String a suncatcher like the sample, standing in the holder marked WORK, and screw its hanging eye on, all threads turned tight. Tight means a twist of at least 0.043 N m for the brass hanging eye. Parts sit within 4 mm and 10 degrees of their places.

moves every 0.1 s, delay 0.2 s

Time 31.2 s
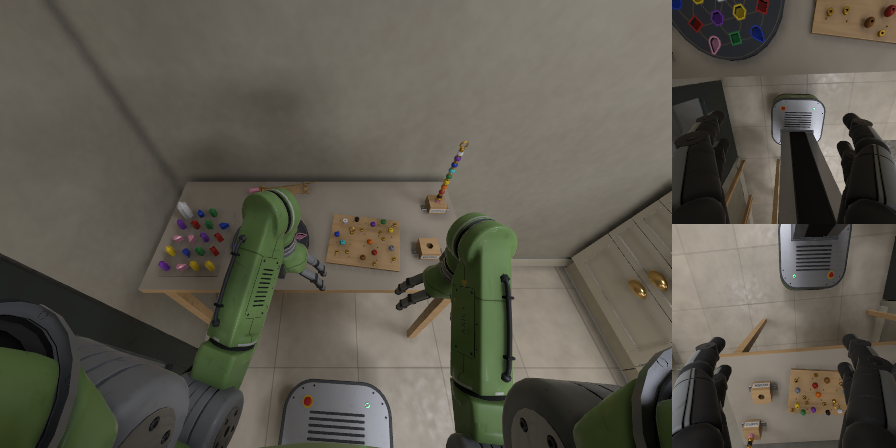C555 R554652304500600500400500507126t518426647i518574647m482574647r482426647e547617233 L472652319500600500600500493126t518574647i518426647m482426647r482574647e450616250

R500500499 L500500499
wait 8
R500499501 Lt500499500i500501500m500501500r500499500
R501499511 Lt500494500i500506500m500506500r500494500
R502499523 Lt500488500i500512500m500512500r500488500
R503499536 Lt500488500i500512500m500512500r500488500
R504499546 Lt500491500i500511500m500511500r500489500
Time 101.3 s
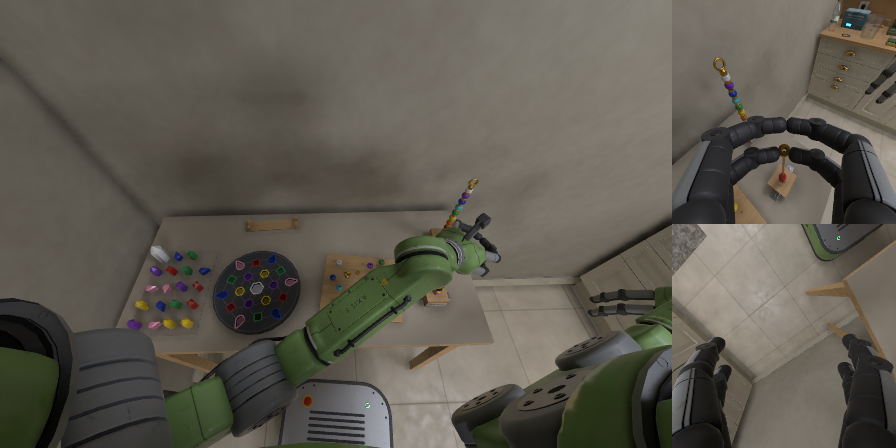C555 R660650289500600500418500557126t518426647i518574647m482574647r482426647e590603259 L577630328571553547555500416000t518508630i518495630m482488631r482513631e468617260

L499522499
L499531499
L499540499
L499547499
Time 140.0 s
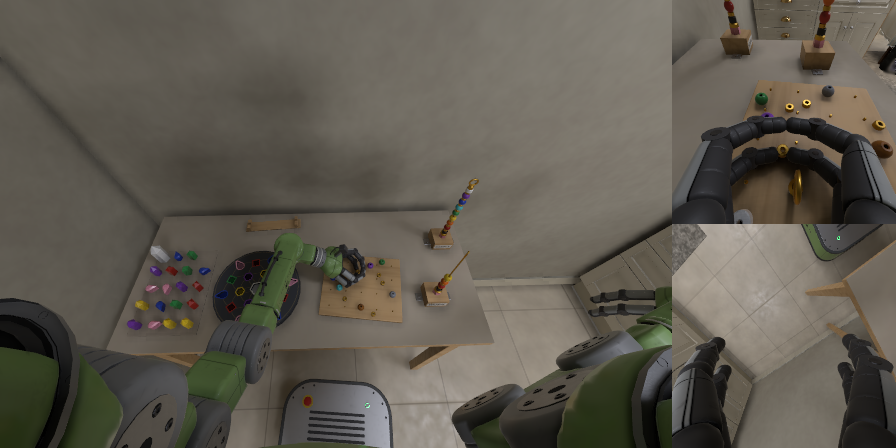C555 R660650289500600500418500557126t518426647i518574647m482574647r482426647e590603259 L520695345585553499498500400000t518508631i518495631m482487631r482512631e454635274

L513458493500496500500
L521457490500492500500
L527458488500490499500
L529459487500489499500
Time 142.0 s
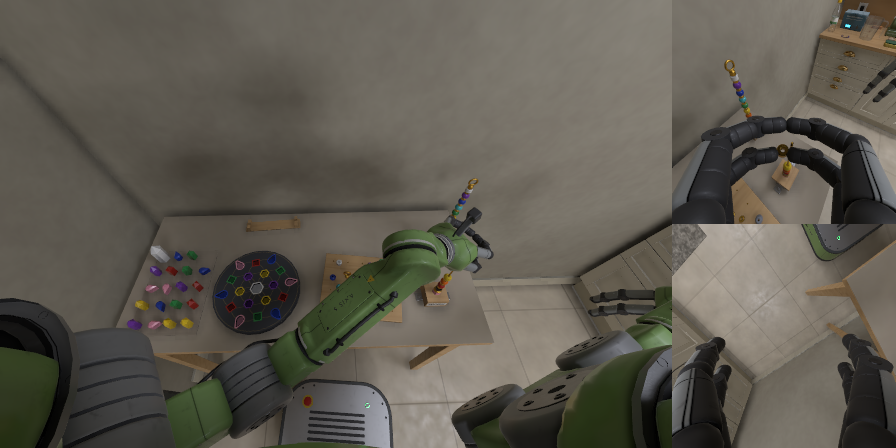C555 R660650289500600500418500557126t518426647i518574647m482574647r482426647e590603259 L571626328571553546555500416000t518508631i518495630m482487631r482511631e466620259

hold
R499499499
L500499499
L504499499
L509499498501500500500
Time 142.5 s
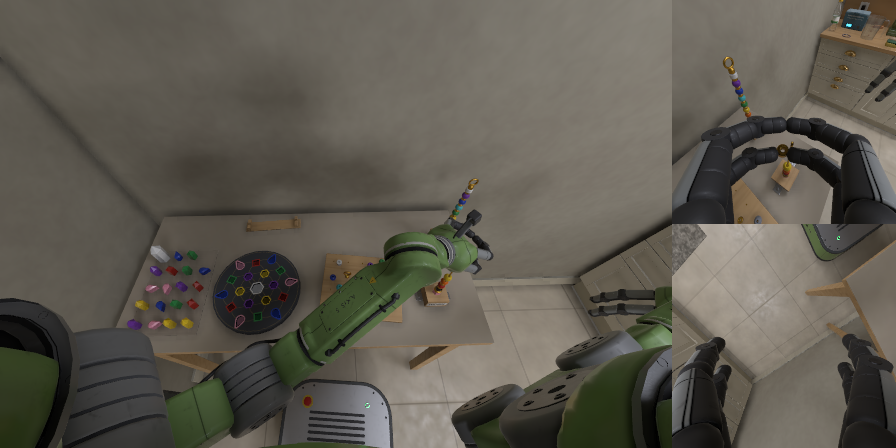C555 R660650289500600500418500557126t518426647i518574647m482574647r482426647e590603259 L572627328571553546555499416000t518508631i518495630m482487631r482511631e467620260

L509500497
L507501497
L504502498
L502503499
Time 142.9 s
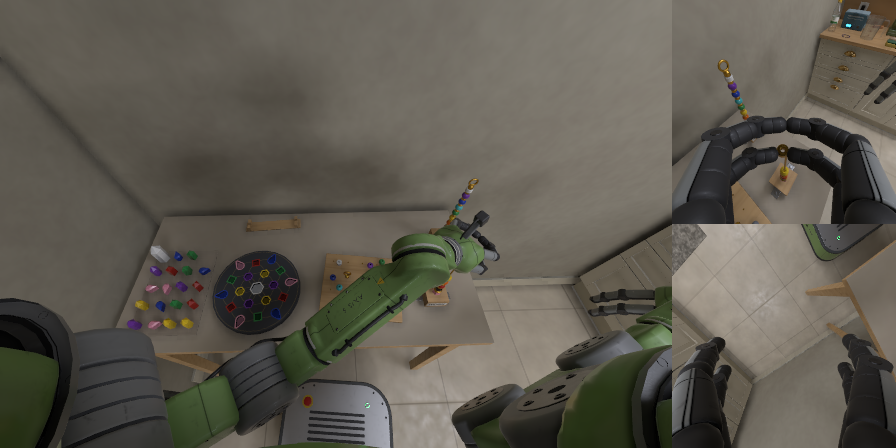C555 R660650289500600500418500557126t518426647i518574647m482574647r482426647e590603259 L575627327571553547555500416000t518508631i518495630m482487631r482511631e469620260

L500504499
L499507499
L498511499
L498514499
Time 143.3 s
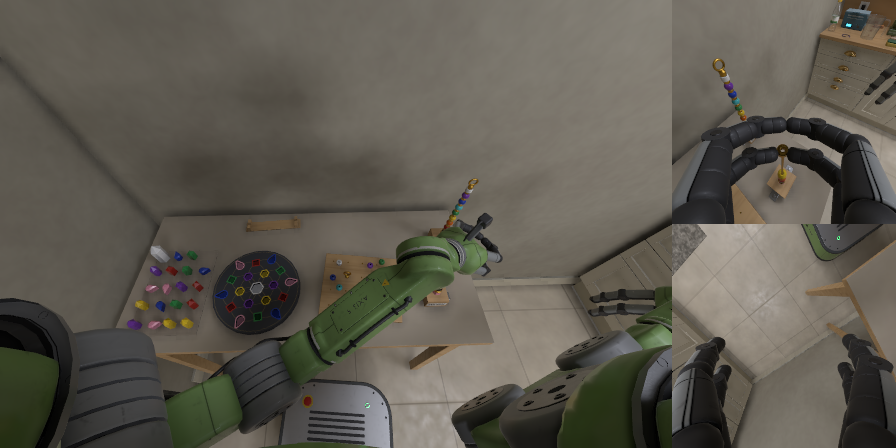C555 R660650289500600500418500557126t518426647i518574647m482574647r482426647e590603259 L577629327571553547555500416000t518508631i518495630m482487631r482511631e469621260

L499520499
L499529499
L499539499
L499545499
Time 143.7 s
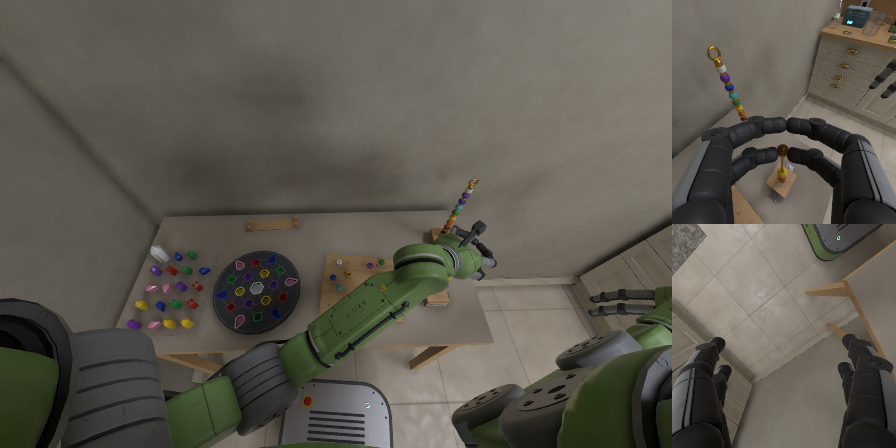C555 R660650289500600500418500557126t518426647i518574647m482574647r482426647e590603259 L577635327571553547555500416000t518508631i518495630m482487631r482511631e468622260

L499543499
L498537499
L498526499
L498517499
